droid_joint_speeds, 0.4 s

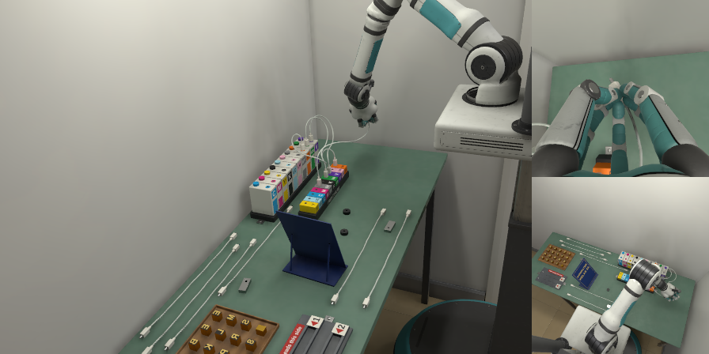R joints 17 48 112 88 -39 125, 525 -310 990, 8 -68 -72, -50 60 -62, 5, tips 0 -9 142, 12 -4 149, 9 6 144, -8 7 143, -12 -4 149. Torso joints 866. Base. Camera -80 1467 1775, 46 -75 -48, -87 -48 -10

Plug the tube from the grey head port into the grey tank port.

[-0.07, -0.22, 0.19, -0.17, 0.00, -0.52, 1.00, 0.000, 0.000, 0.000, 0.000, 0.000, 0.000, 0.000, 0.000, 0.000, 0.000, 0.000, 0.000, 0.000, 0.000, 0.000, 0.000, 0.000, 0.000, 0.000]
